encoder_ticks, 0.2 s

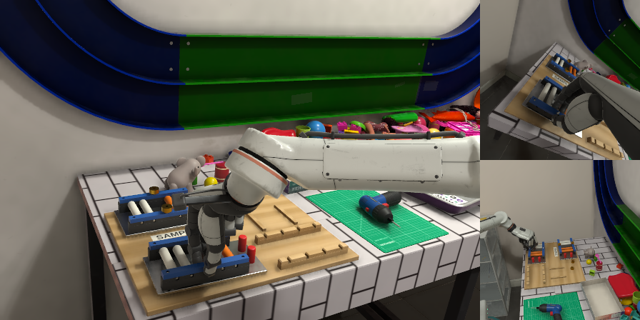R joints -42 1 96 -58 75 47, 550 291 62, 5 -1 -100, 97 -25 5, 11, tips 21 50 177, 34 81 178, 9 83 178, -15 61 79, -31 60 72. Torso joints 135. Camera -23 685 539, 73 -58 -37, -60 -80 7
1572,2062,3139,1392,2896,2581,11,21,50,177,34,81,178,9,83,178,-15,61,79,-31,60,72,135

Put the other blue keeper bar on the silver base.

1572,2062,3141,1392,2895,2583,0,24,63,173,33,75,176,9,77,176,-15,61,79,-31,60,72,135
